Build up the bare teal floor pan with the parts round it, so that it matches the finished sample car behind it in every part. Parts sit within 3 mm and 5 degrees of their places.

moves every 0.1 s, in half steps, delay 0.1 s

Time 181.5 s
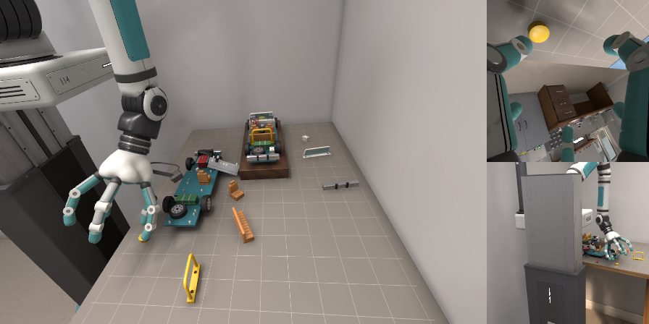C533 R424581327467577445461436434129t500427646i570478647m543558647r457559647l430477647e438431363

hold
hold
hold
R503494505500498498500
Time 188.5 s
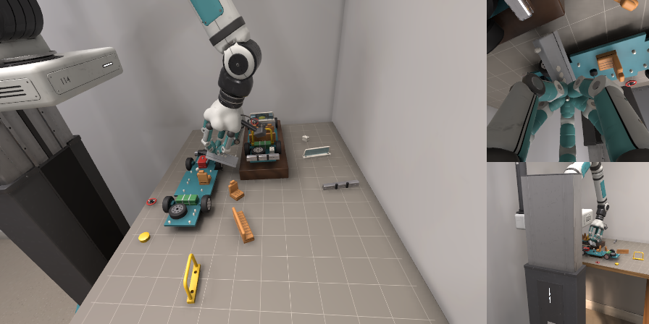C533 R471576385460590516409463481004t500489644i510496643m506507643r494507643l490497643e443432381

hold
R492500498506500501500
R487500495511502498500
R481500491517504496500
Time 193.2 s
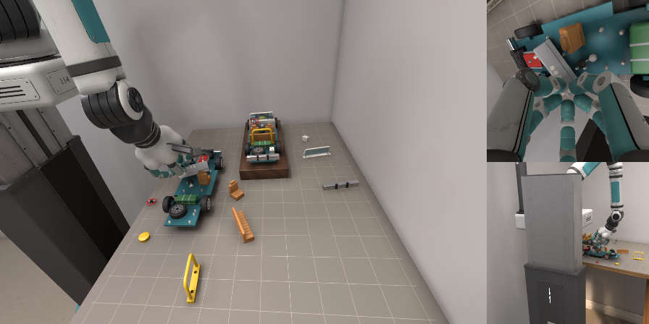C533 R446578369506586551404520478020t500480644i517495644m510514644r490514644l483494644e426426349

R466496426466456498500t500497501m503504502r497504502l495499502
R466502426464456497500t500499501r498502501
R468510427464456496500r499501501
R466518428464458496500m500501501
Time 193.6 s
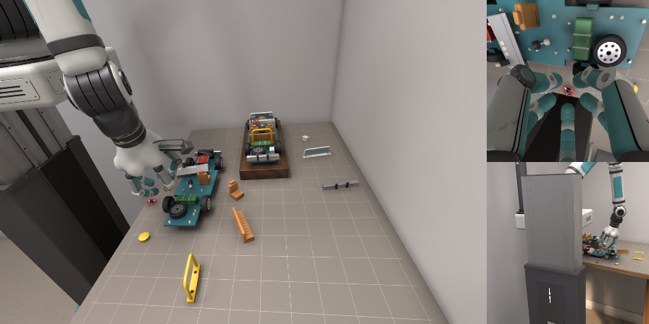C533 R439578351496596528417512445032t500475646i523492646m514519646r486519646l477493646e420420351

R464530428465462494500i501500500
R465542432469468491500
R473550448478478491500
R483552467487490493500
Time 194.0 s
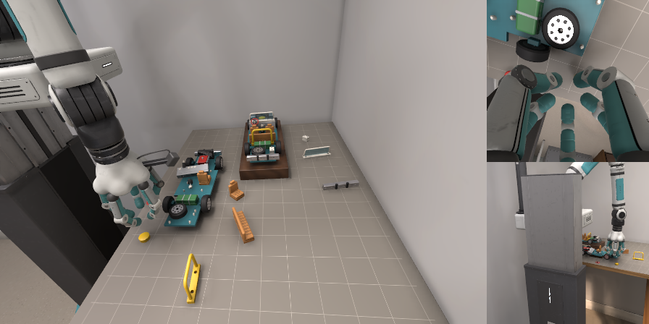C533 R432586336498600504435502424033t500475646i523492646m514520647r485520647l476493646e419422346

R492548484
R495538495
R498520500
R498506501
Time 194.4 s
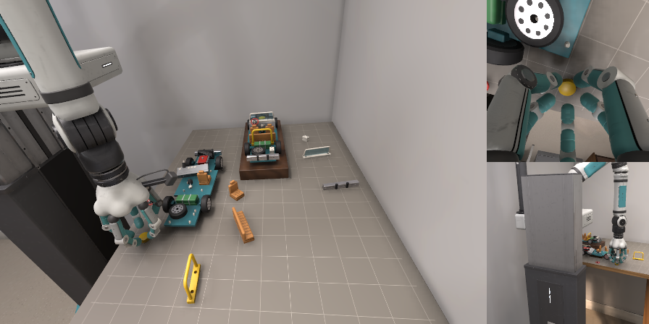C533 R431595332499600501437500423033t500475646i524492646m514520647r485520647l476493646e423431340

hold
hold
R496504501
R494512501498500500500
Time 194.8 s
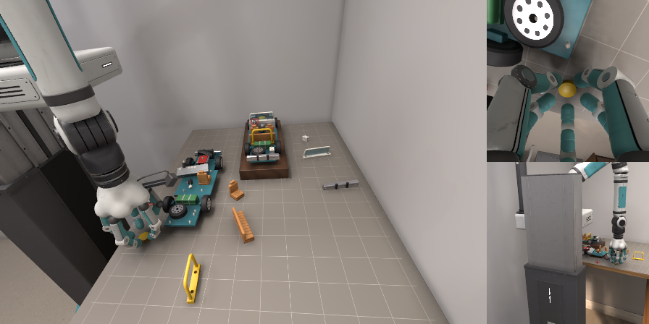C533 R430595332500600500437500423033t500475646i524492646m514520647r485520647l476493646e423431339

R496514501
R498510501t500501500i499500500m499498500r501498500l501500500
R498506501t500504500i496501500m497495500r503496500l504501500
Rt500504500r503496500
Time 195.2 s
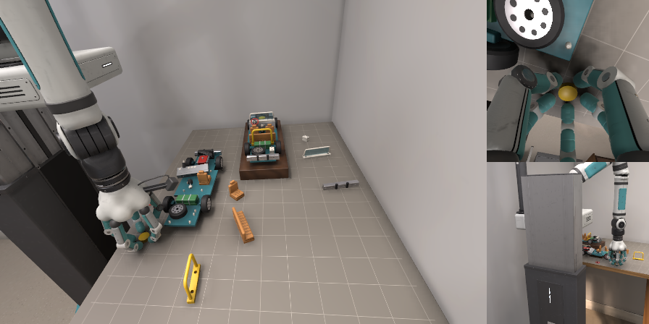C533 R430598332500600500436500423032t500476646i523492646m514519647r486519647l477493646e424434338

Rt500504500i495502500m497496500r503496500l504501500
Rt500504500i495502500m497497500r503496500l504501500
Rt500501500i499501499m499499499r501499499l501500499
Rt500503498i495502497m496495497r503496497l505501497
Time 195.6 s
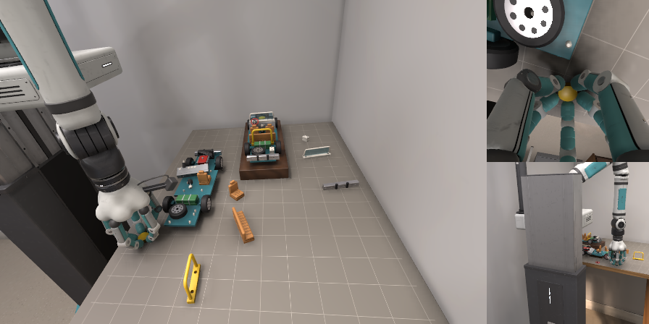C533 R430598332500600499436500423022t500481647i518494647m511515647r489515647l481494646e424434338

Rr503496497l504501498
Rt500503499r503496498l504501499
Ri496501499
hold
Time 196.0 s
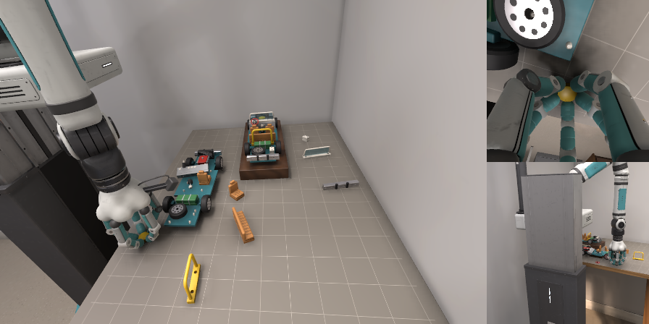C533 R430598332500600500437500423020t500481646i518495645m510514646r489514646l483494646e424434338

hold
hold
R500498500
R500494500
R498482501i496500498m498496498l504502498
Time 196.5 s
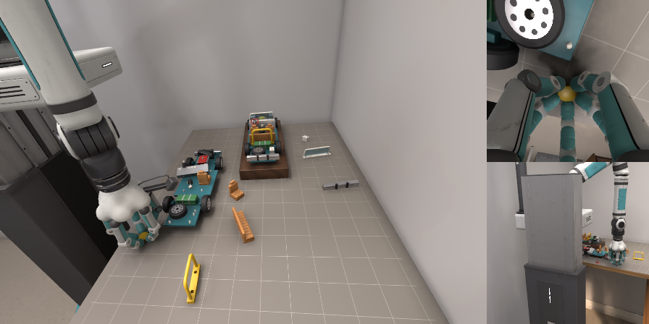C533 R430598332500600500436500423020t500481646i517494646m510514646r489514646l483494646e424434338

R499470504500498500500
R503454513500494500500m498496499r502497499
R510444529500486500500
R522444555500472500500
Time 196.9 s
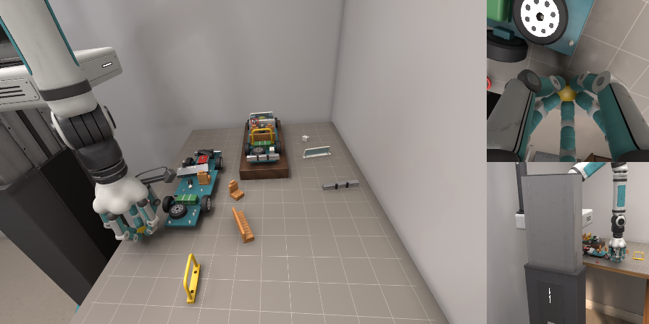C533 R430592333500600500438500422020t500481646i517494646m511514646r490514646l483495646e422428341

R533450578500458500500
R538460589500448500500
R541470594500444500500
R543480597500442500500i497502498l505501497
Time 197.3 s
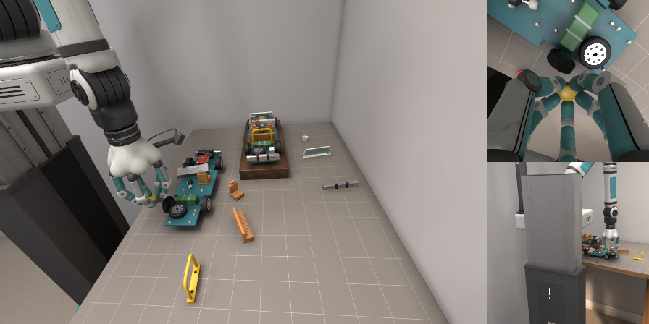C533 R437581348501600500463500407020t500481646i517494646m511514647r490514646l483495646e422418357

R543488597500440500500
R542494598502440500500
R542496598502442500500l504500498
R539500594500446500500
